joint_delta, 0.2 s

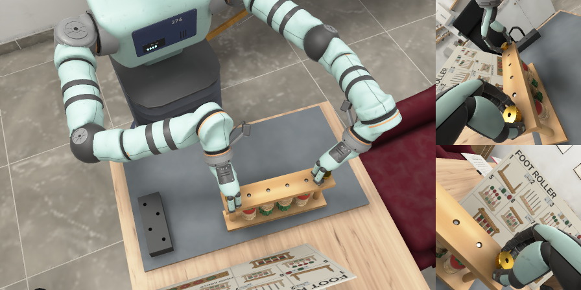R joints 93 35 -55 87 86 -119 115, 632 -46 168, 1 0 -100, 98 -20 1, 25, tips 11 20 105, 18 58 105, 3 58 105. L joints 89 41 -37 46 129 -107 -25, 677 181 167, 0 -1 -100, -17 98 -1, 24, tips 14 -22 104, 18 -59 105, 3 -58 105. Torso joints 153. Camera 990 -202 1077, -47 18 -86, 43 90 -5

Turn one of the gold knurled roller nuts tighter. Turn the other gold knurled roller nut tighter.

R499490504490509472532503t500498500i500502500m500502500 L508490500477509482482504t499502500i500497500m500497500
